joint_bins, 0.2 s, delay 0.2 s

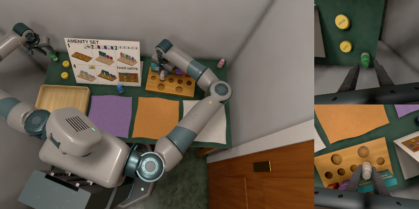R joints 89 28 -90 98 -91 90 -97, 613 -101 98, -1 0 -100, 22 97 0, 31. L joints 84 87 -86 102 -99 80 -133, 509 635 94, 17 10 -98, -51 86 0, 46. Torso joints 631. Base. Camera 57 -270 1161, 32 12 -94, 35 -94 0

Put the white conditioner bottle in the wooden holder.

128 128 128 128 128 128 128 57 124 127 126 128 126 122 128 92 128 128 128 128
